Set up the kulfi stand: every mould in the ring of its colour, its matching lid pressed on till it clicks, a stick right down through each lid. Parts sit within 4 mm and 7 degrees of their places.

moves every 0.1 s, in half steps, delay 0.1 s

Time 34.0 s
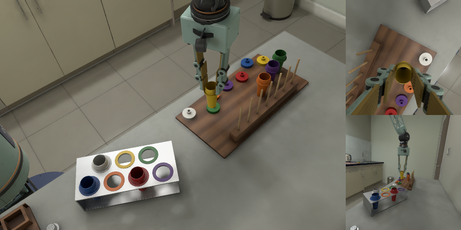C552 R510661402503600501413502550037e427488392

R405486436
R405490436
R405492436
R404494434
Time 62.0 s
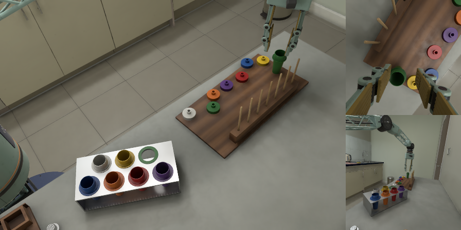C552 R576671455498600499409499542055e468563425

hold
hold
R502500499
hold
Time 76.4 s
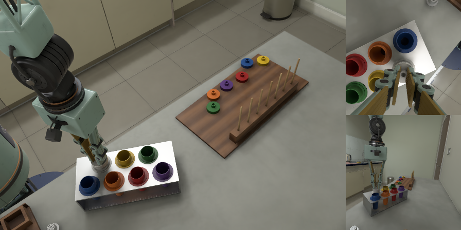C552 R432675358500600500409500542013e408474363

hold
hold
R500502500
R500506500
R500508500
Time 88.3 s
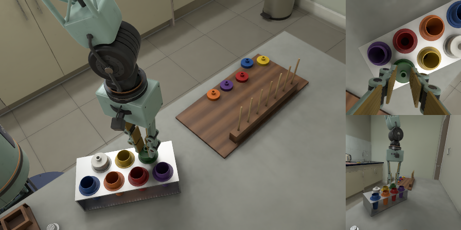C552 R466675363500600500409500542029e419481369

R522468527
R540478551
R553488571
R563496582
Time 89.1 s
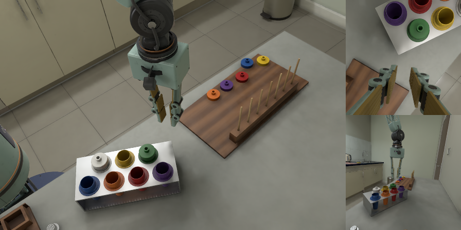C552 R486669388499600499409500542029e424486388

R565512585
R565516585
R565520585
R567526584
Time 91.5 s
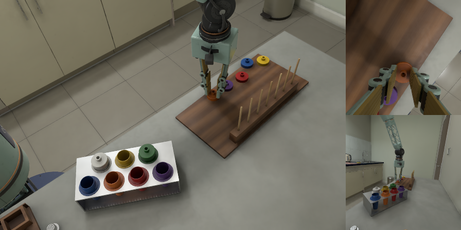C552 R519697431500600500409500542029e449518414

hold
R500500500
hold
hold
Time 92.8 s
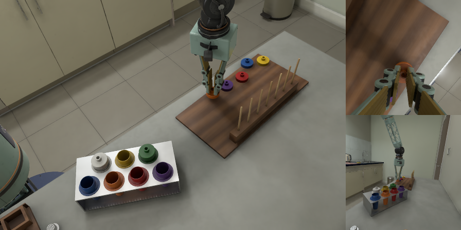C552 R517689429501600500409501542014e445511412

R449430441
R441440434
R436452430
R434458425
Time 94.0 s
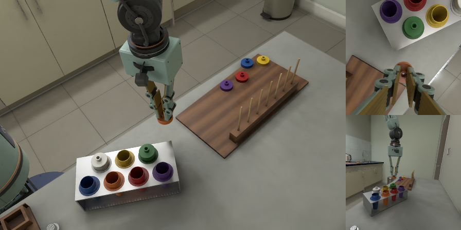C552 R475665382502600501409501542014e415478381

R428494419
R430496418
R428498419
R428502419
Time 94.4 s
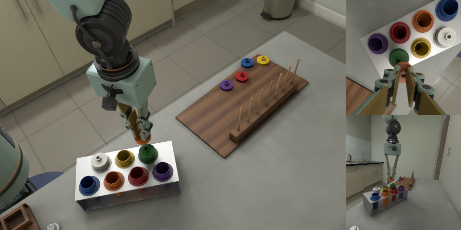C552 R460664365502600501409501542014e408473370

R431504419
R434506425
R448512442
R464514460
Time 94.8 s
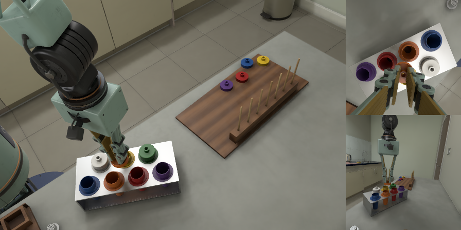C552 R447665350502600502409501542014e403471360

R485510481
hold
hold
R500502500
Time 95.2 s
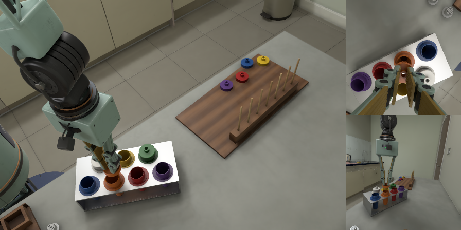C552 R445667347500600500409500542014e403472358

hold
hold
R499500498
hold
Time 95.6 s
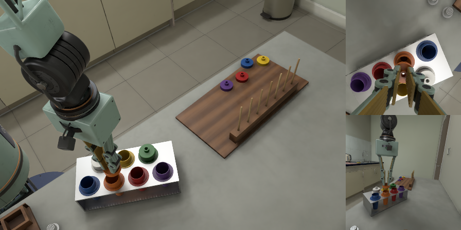C552 R444667347500600500409500542014e404472358

hold
hold
R495512491
R493522483
R493524483
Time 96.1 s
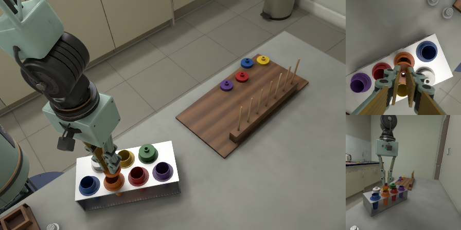C552 R444668346500600500409500542014e405474356

R495518491
R498516496
R499518498
R500516500
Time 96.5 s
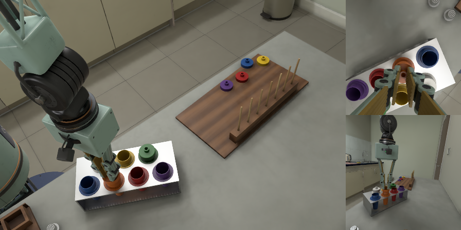C552 R443673344500600500409500542014e408476354

R500512500
hold
hold
hold
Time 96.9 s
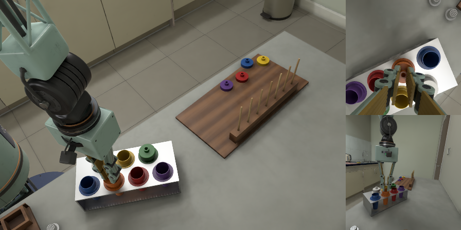C552 R443675344500600500409500542014e410477354

hold
hold
R503500501
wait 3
R500502500
R500504500
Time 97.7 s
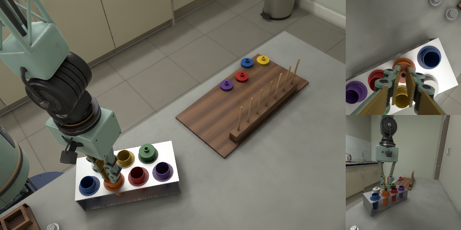C552 R443675344500600500409500542014e410477354

R500508500
R500508500
R500510500
R500514500
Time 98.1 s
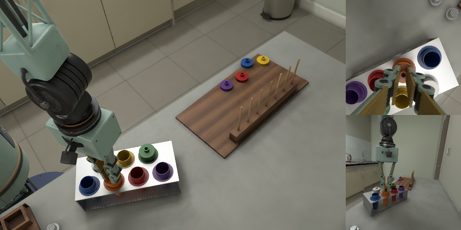C552 R443675344500600500409500542014e411478354

hold
hold
R500500500
hold
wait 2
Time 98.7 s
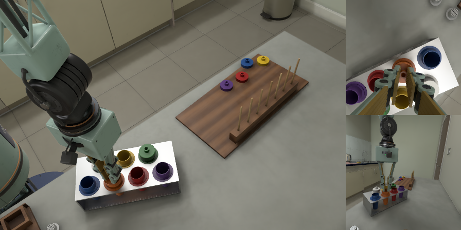C552 R443675344500600500409500542014e411478354

hold
R500500500500500500515
hold
hold
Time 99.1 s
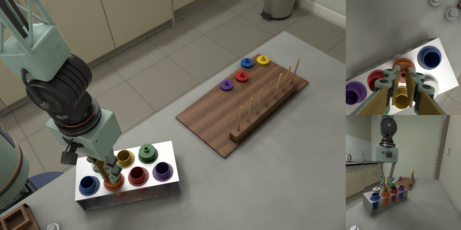C552 R443675344500600500409500542017e411478354

hold
R503500501
R500484500
R506470506
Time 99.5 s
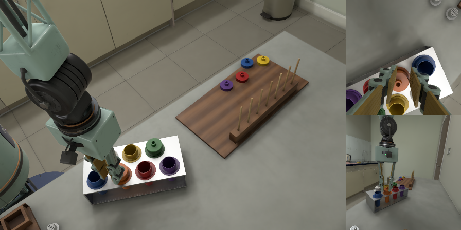C552 R443674344500600500409500542029e409477354

R522462527
R542468548
R560482567
R569494576
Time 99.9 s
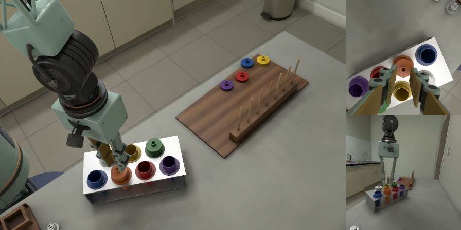C552 R451668353500600499409500542029e407474363

R572500581
R574502580
R571500580
R571502580
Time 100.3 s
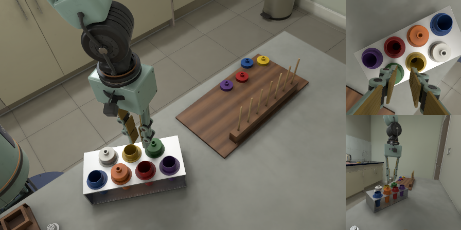C552 R467667370499600499409500542029e414478375

R571502580
R571504580
R574504580
R574506580
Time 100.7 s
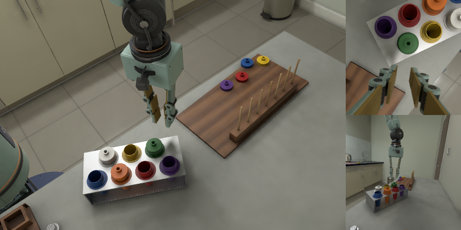C552 R482668387499600499409500542029e421483386

R574508580
R571510580
R572512581
R573514579
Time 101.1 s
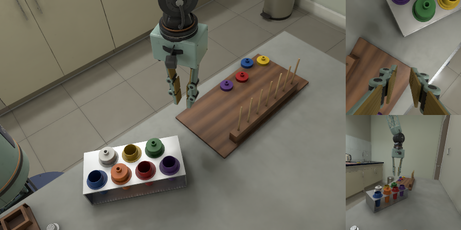C552 R495669402499600499409499542029e427488394

R573518579
R573520579
R570524578
R570526578
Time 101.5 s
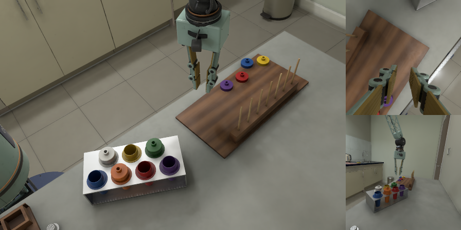C552 R513673421498600499409499542029e437500406

R569534576
R567540573
R564548567
R555552559
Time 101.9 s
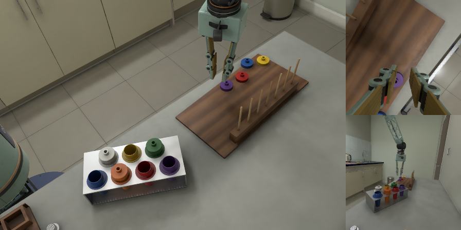C552 R527681436498600499409499542029e446514416

R536552537
R519542517
R506522503
hold
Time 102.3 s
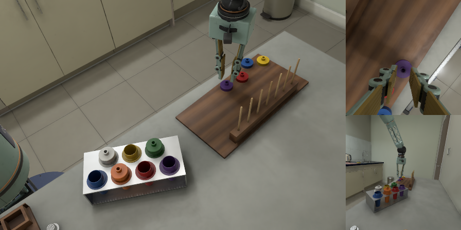C552 R532689442499600499409499542029e451523420

hold
hold
R499514498
R499526498
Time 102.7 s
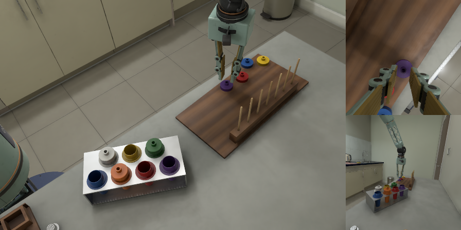C552 R532690442500600500409500542029e451522419

R499534498
R499528498
R500520500
R502512499
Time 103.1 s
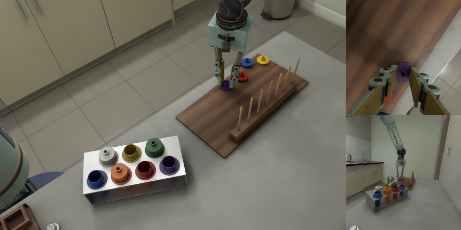C552 R531696442500600500409500542029e453526420

hold
R500502500
hold
R500500500500500500480
hold
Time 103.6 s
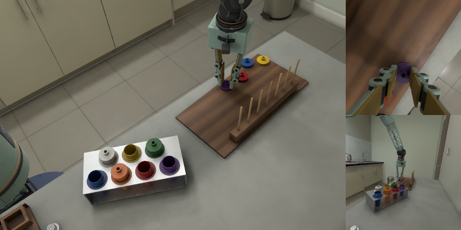C552 R532697441500600500409500542029e453526420

hold
hold
hold
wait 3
R498480496
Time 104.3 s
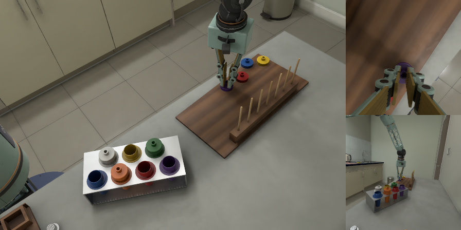C552 R532697441500600500409500542013e453526420

R493458488
R480436468
R467434448
R457436430
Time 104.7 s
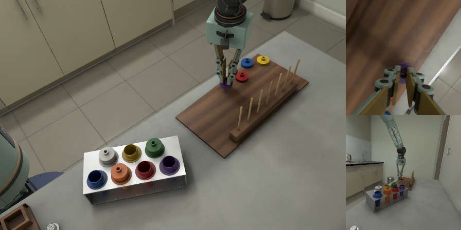C552 R529687437501600500409501542013e447516415

R452444421
R451454415
R447462413
R445468409
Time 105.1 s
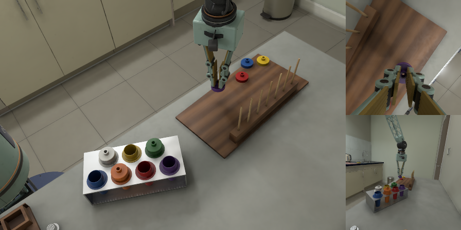C552 R519676420502600501409501542013e439502403

R445474409
R445476409
R445480409
R444484406
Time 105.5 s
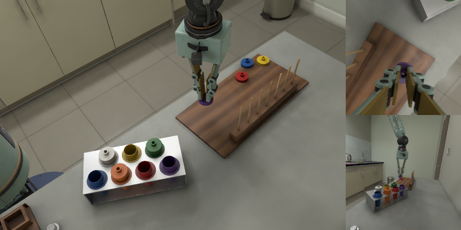C552 R507670401502600501409501542013e431492391

R444488406
R444490407
R444492407
R446496406
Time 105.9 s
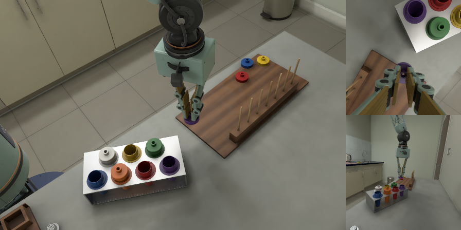C552 R495667381501600501409501542013e425486379

R445498405
R444500406
R447500413
R457502430
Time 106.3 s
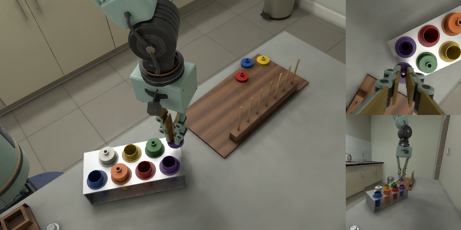C552 R485667363501600501409501542013e420483370

R471502452
R487502475
R496502493
hold
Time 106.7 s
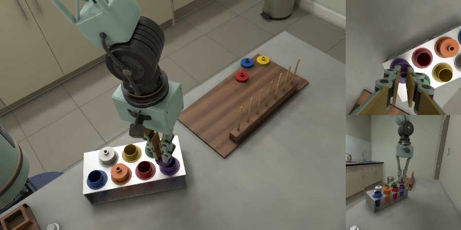C552 R478666352501600501409500542013e417481363

hold
R509500509
R519500517
R520500521
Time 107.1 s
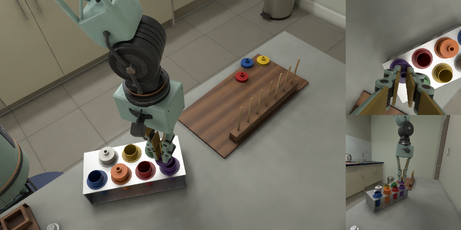C552 R479667354500600500409500542013e419482365

R520500519
R511500512
R505502504502498499500
R500500500
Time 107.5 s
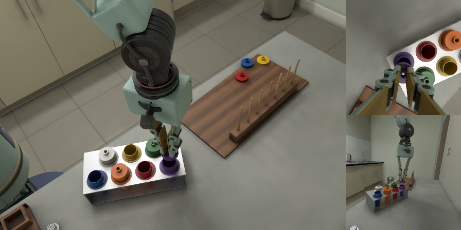C552 R483667357500600500409500542013e420483367

R499500498502500499500
hold
R499502498
R495510491
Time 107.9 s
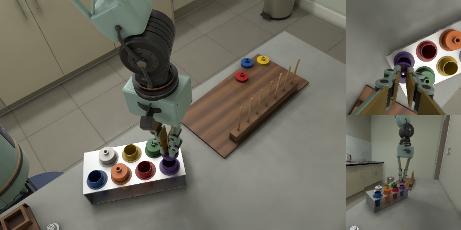C552 R483667357500600501409500542013e420483366

R491518484
R492522486
R495520491
R499518494
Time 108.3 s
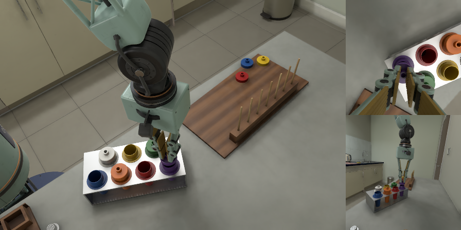C552 R481671354500600501409500541013e422485364

R501516497
R500514500
R500512500
hold
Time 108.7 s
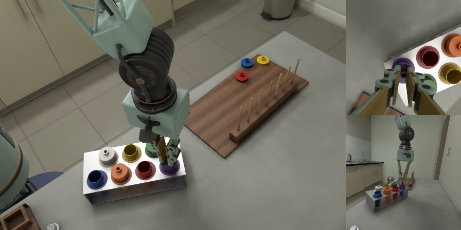C552 R481674354500600501409500541013e424487363

R500502500
hold
hold
hold
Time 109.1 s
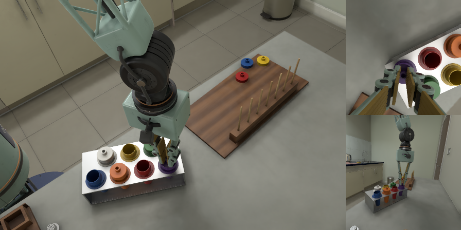C552 R481674354500600501409500541013e424487363

R502504499
R502506499
R502510499
R502512499
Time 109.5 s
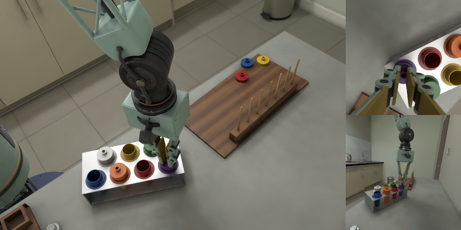C552 R481675354500600501409500541013e425487363

R502512499
R502514499
hold
R504514498498500501500
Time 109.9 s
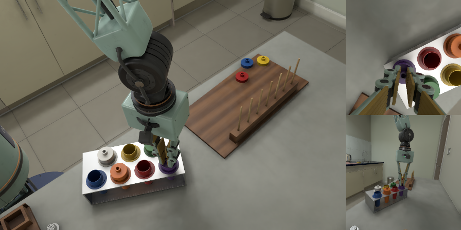C552 R481675354500600501409500542013e425487363

R502512499
hold
R502500499
hold
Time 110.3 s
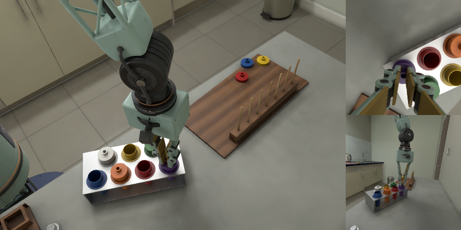C552 R481675354500600500409500542012e425487363

hold
hold
R500500500
hold
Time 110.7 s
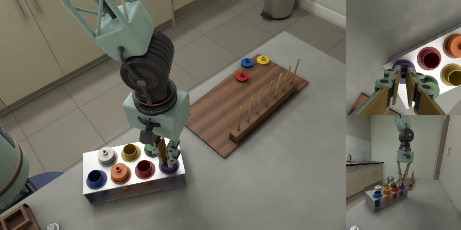C552 R481675354500600500409500542012e425487364

hold
hold
R500500500500500500516
hold
hold
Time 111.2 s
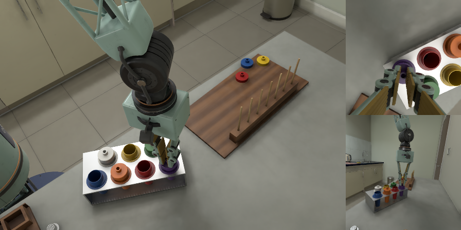C552 R481675354500600500409500542019e425487364

hold
hold
R500490500
R503476501
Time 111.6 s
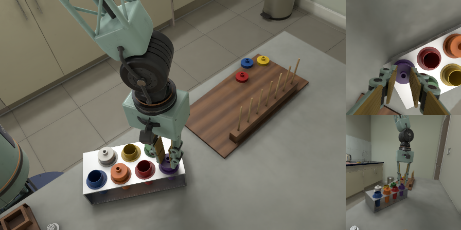C552 R481675354500600500409500542029e425487364

R514468517
R531474544
R548486572
R557494587
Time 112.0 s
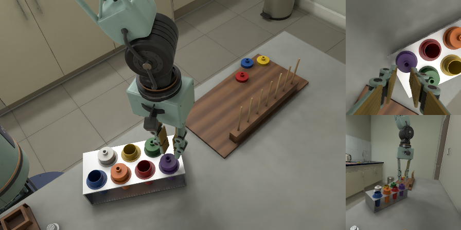C552 R487669362500600500409500542029e423485370

R563500593
R564502595
R565502594
R564502595
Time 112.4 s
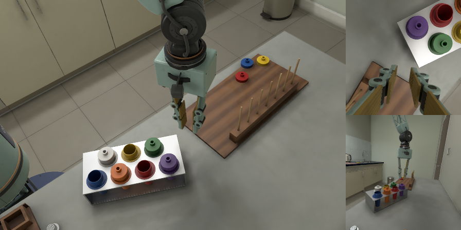C552 R500669382499600499409499542029e430491383

R563504593
R564506595
R565510594
R563510593
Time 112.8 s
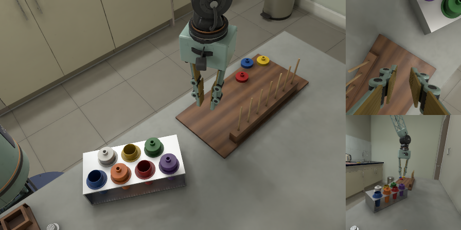C552 R514670402499600499409499542029e436498395

R563514593
R563516593
R564520592
R564522592
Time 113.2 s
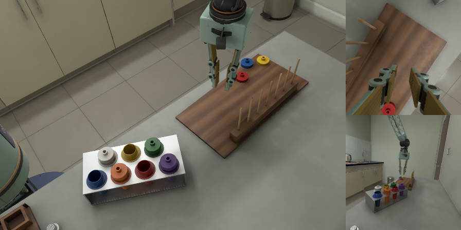C552 R525673420498600499409499542029e442505404

R562526592
R562530592
R560540588
R558550580
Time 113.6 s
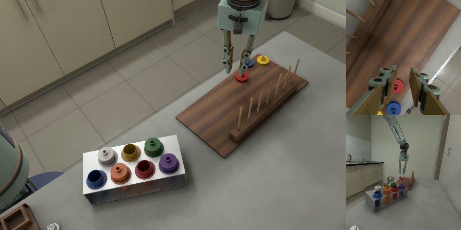C552 R540679442498600499409499542029e451523418

R545554562
R527550537
R511532517
R505514504
